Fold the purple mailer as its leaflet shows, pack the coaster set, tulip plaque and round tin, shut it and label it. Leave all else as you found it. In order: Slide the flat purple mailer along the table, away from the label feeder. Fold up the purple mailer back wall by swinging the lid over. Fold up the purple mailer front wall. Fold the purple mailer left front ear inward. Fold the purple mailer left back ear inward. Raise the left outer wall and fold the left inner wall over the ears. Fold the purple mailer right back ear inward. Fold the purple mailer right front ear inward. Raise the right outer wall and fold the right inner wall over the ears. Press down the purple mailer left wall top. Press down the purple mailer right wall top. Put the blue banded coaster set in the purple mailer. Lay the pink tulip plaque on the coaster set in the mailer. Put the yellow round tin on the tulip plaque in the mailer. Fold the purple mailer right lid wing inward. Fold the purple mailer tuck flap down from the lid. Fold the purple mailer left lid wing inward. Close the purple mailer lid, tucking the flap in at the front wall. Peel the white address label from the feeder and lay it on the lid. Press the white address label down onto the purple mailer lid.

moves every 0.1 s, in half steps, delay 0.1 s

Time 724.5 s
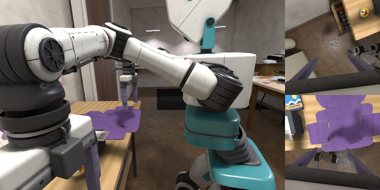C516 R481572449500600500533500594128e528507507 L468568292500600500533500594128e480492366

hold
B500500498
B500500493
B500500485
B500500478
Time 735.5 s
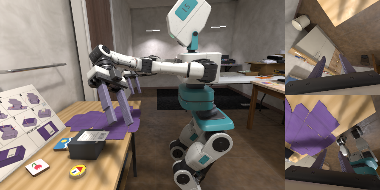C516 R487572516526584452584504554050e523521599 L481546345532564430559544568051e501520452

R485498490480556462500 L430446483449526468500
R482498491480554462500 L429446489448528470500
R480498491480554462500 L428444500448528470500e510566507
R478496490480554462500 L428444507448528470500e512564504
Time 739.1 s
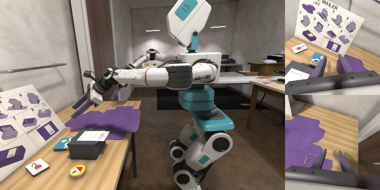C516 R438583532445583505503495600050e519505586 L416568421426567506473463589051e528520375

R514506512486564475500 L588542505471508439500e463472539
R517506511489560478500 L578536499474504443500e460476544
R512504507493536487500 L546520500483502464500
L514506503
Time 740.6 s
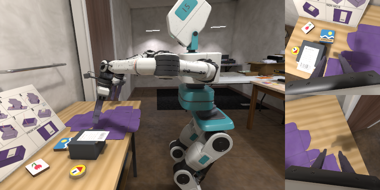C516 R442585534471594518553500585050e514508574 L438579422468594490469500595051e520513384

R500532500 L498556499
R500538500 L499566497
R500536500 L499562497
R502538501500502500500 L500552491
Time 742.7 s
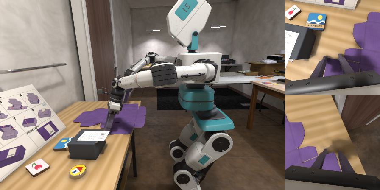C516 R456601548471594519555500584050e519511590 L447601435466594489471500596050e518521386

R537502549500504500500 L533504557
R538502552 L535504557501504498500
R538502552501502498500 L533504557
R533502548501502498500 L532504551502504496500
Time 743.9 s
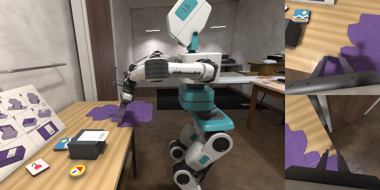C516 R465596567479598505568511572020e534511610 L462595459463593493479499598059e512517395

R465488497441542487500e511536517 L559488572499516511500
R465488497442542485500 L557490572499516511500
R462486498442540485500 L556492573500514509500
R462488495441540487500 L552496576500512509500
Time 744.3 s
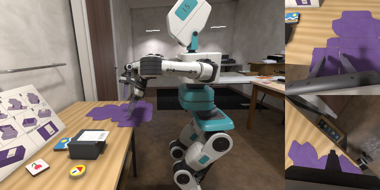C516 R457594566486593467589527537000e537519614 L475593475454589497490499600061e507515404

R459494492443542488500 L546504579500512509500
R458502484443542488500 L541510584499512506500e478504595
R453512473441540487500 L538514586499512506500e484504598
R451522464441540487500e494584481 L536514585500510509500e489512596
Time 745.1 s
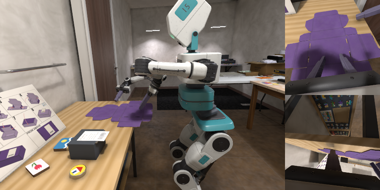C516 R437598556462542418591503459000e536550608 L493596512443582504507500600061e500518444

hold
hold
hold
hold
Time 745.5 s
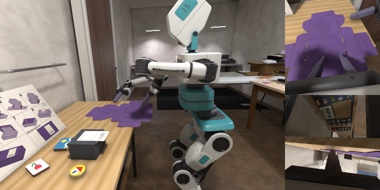C516 R436598556459539417590500456000e536553608 L494596514443582505509500600061e500519446

R501500498
R501498498 L499500497
hold
hold
R501500498
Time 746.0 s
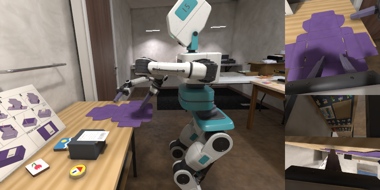C516 R436598556460539417590500456000e537553608 L494596513443582505509500600061e500519446

hold
L501506498
L502518496
L502524496
L501522498
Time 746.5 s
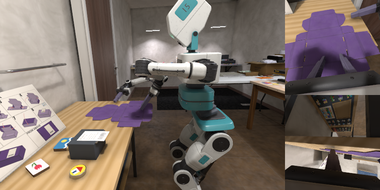C516 R437598556460539417590500456000e537553608 L495599513443582505509500600061e500520446

L500516500
L500516500
R499502488500498500500 L500514500
R497502467500494500500
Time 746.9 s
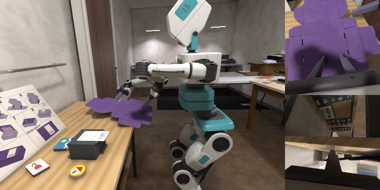C516 R437598555460539417590500456000e537553608 L495602513443582505509500600061e500522446

R495502445500490500500e479512471
R493500428500490500500
R493502421501490498500
R494500419500488500500
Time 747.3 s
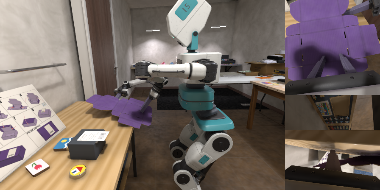C516 R436598542466539414593500463000e533555602 L495603513443582505509500600061e500523446

R495500438500492500500 L500494500
R496500473 L500484500
R500500496 L498476499
L498476499
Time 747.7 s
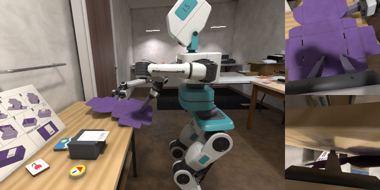C516 R435598532470539413594500467000e528556596 L495601513443582505509500600061e500522446

R500500500500498500500 L485472503501500514500e503480511
L460466510503500536500e506478531
L437472516504500548500e508488541
L422488519504498548500e509504546
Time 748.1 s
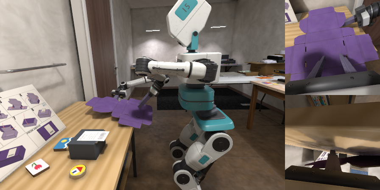C516 R435598531471539413595500468000e528555595 L489594514430571506509500600061e501518448

L434510517503500536500
L468528508
L493538501501500503500
L503542499
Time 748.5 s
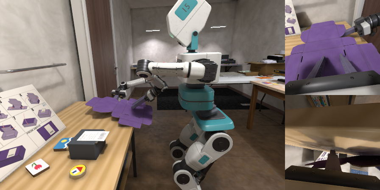C516 R435598532471539413595500468000e528555595 L477597517416554507509500600061e502521455

L504540497
L504534497
hold
hold
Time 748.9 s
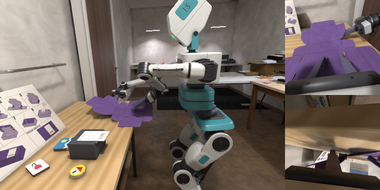C516 R435598532470539413595500468000e528555595 L477599517414551507508500600061e502525457

hold
R498492492
R500480484501498498500
R510466485504494497500
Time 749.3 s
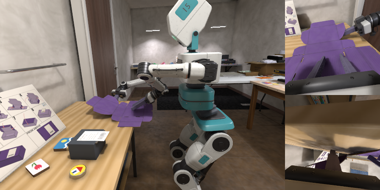C516 R435597531470539413595500468000e528555596 L477599517414551507508500600061e502525457

R522452489505492498500
R537436490511492497500e516454547
R555428491516490495500e522438557
R573436492516488495500
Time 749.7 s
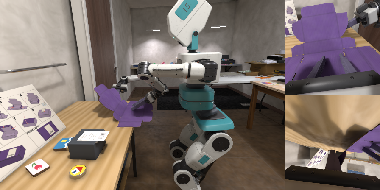C516 R441585529476545414596501473000e530549602 L477599517414551507508500600061e502525457

R585454494516486495500
R590474494516484495500
R590492494516482495500
R583512493514482496500
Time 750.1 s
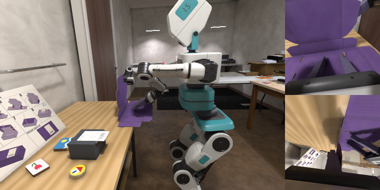C516 R460576527486556419599501483000e537539613 L477599517414551507508500600061e502525457

R574524494510484499500
R562534495505490498500e525500518
R548536496e528500520
R528524499
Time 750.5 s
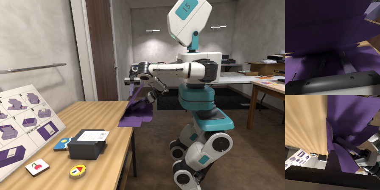C516 R476581526493562422600501492000e543537619 L477599517414551507508500600061e502525457

R501508503
R461486513499502497500
R427474526498506499500
R411484534493512501500
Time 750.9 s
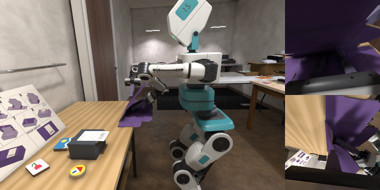C516 R473580528492561421600500491000e544537619 L477599517414551507508500600061e502525457

R409502542483516502500
R416522559480516503500
R430534578485516503500
R460538592489512503500
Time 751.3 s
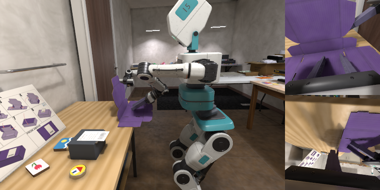C516 R455582539483552416598500480000e539542614 L477599517414551507508500600061e502525457

R492534591494506503540e515512510
R523524558495494509540
R548514521496482516540
R557508504495478518540
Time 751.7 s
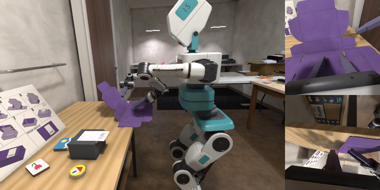C516 R456588555481546413598504481010e542546615 L477599517414551507508500600061e502525457

R553508503496480516540
R530506503497486510540
R507502499498494504540
R498502499500500500540
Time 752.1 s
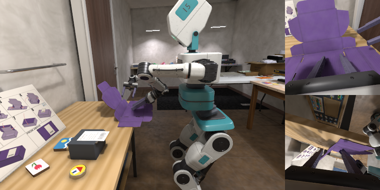C516 R465589555487542410599514493090e548548619 L477599517414551507508500600061e502525457

R497504501501500498528
hold
hold
hold
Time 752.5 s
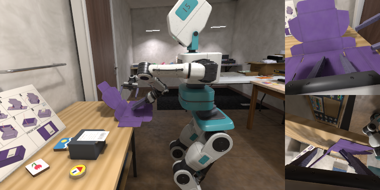C516 R465589555487542410599514493128e547548618 L477599517414551507508500600061e502525457

hold
R496504500
hold
R497504501
R497504501
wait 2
L524494493500502487460e498480487
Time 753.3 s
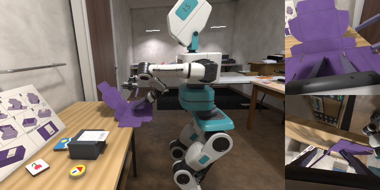C516 R465589555487542410599514493128e547548618 L477599517414551507508500600061e502525457

L543464491502504479460e494456469
L547458501514510466460e489456435
R500500496 L561480505522518451460
R496506469 L566492508526520444463
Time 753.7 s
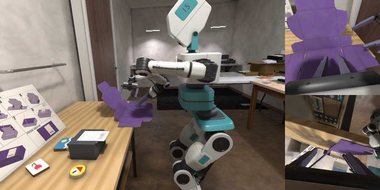C516 R465589555487542410599514493128e547548618 L487593517426566516514491599026e501518450

R495508438 L570492508526522444500
R494510426e488506489 L584494504522520451500e501506405
R494512426e484504487 L598500500519516456500e504514429
R494512426 L608506497519516460500e509524446
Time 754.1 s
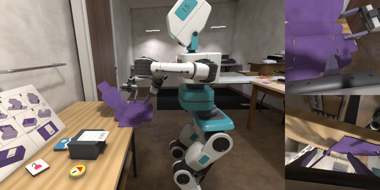C516 R463591542488542410599514493128e545550616 L504591518460583538520467592000e500518427

R494512426 L607512492516514466500
R496514427 L567538493509508480500
R496520436 L519564499505502496500
R496530461 L489576503517506511500
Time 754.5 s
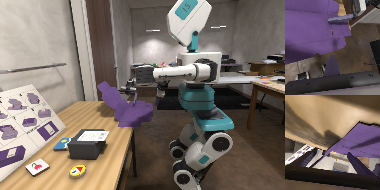C516 R462594526488542410599514493128e541552612 L521597517481585549519454587000e502525417

R498540487 L478574504532510522500e538614425
R501532498 L480550498528508524500e547606430
R503532504 L481520497512504525500
L484492500504502518500
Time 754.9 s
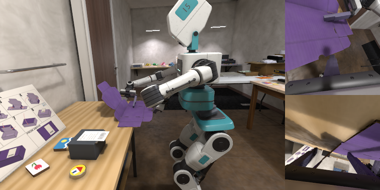C516 R462597522488540409599512492127e539555609 L518610517472572564531444577000e508546406

L489472503501500507500
L488458501
L487450502
L471446503493496501500e481444515
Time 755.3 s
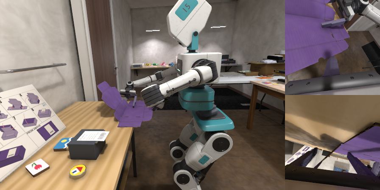C516 R462597522488539409599511492127e539556608 L516603517469570564535446576000e508545405

L452444504487492500500e475418534
L443448505479488498500e474412545
Re505504503 L438458505473486495500e478420554
L440470506472486494500
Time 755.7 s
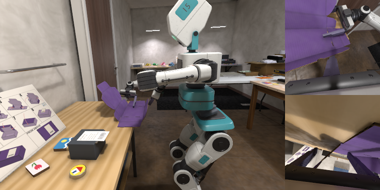C516 R462597522489539409599510492128e539556608 L507592517466578553529455585000e503530411

L435484506472486494500
L438502505473488495500
L444514504477490497500
L460512503485492499500
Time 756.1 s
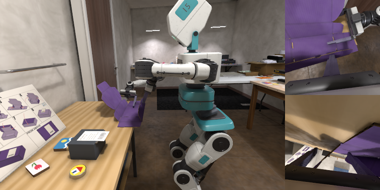C516 R462597522488539409599510492128e539556608 L496591519468589532519473594000e501519423

L479506500494496499500
L511496483510502490500
L549486456528508474500e522518387
L565490442516504475500e523508403
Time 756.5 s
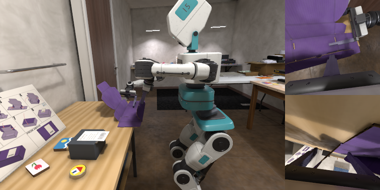C516 R462597522489539409599510492128e539556608 L496591516474591533517470594000e501519424

L557500449487492486500e506482489
L550508459466486495500
L548510458460484499500
L532512436462480500500
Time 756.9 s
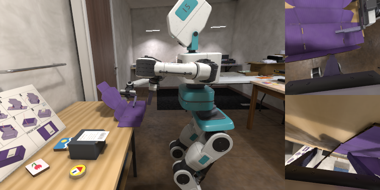C516 R462597522489539409599510492128e539556608 L509590505481596522509479597000e502517417

L509514407465476502500
L493516394469476504500
L487520393473480504500e508488468
L484530398483486502500e514500449
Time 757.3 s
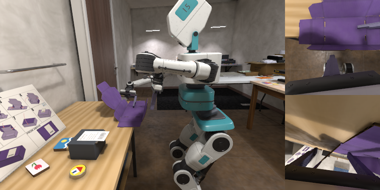C516 R462597522489539409599510492128e539556608 L511593485477597494492504600000e502512421

L480542407e521516423
L484536437498500499500
L494516474
hold
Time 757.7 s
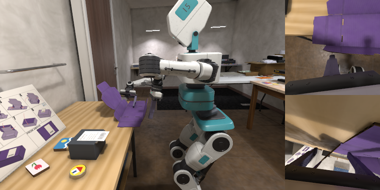C516 R462597522489539409599510492128e539556608 L508601468477597488488509599000e506514407

hold
hold
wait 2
L496502503
hold
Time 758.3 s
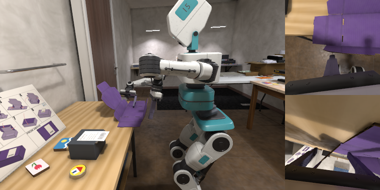C516 R462597522489539409599510492128e539556608 L508601468477597488488509599000e506514406

hold
L496498500
L487492500
L477486497
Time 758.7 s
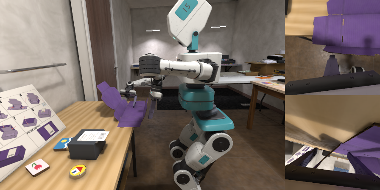C516 R462597522489539409599510492128e539556608 L507600468477597488488509599000e506514406

L472484489507502499500
L465484485517504498500
L454478496526506494500
L443470513534508491500
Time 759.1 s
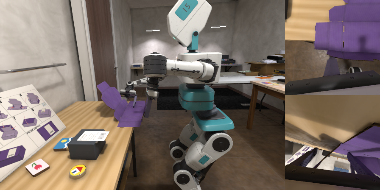C516 R462597522489539409599510492128e539556608 L501596466478598497490501599000e511514397

L445470534538508489500
L455476551538506489500
L471484555537506490500
L487492550534504491500
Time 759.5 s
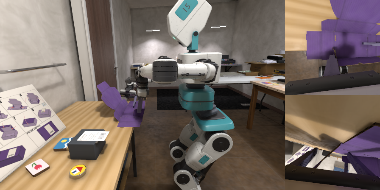C516 R462597522489539409599510492128e539556608 L490590474487596526494473596000e518517385

L500498546521502491500e496510503
L507504542e480496524
L505504528501500498500
L502502505
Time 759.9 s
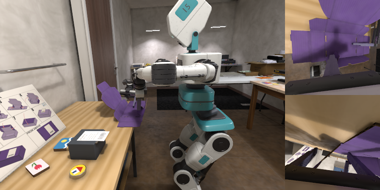C516 R462597522489539409599510492128e539556608 L490590484493592538494462592000e518520386

L492500473494500503500
L486498447486498509500
L492498434474496511500
L498500433467494510500
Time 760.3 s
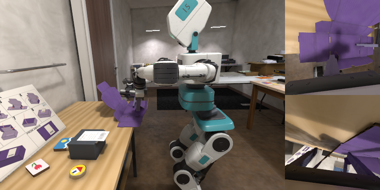C516 R462597522489539409599510492128e539556608 L489589476488594531495468595000e519519384

L463504446491496500500
L421506462523498487500
L402508467536498483500e524530472
L398506470538498484500
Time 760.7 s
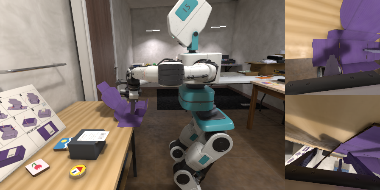C516 R462597522489539409599510492128e539556608 L478590465491594533491467594000e523520380

L398504470538498484500
L402504472538498484500
L409500487536498488500
L415498502532498488500
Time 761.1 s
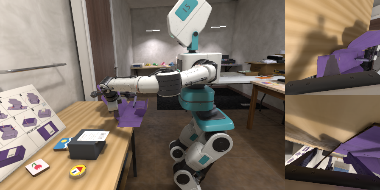C516 R462597522489539409599510492128e539556608 L457590459502581559484442580000e521528382

L432506516528498490500
L467526537521498495500
R502528505 L494544554516498500500e487534525
L502548560516498500500e490534522
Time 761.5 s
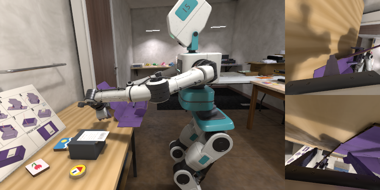C516 R462597522489539409599510492128e539556608 L446593465506567574479429567000e513537393

L510534544512500499500
L532500508504500500500
L550472484
L556464489
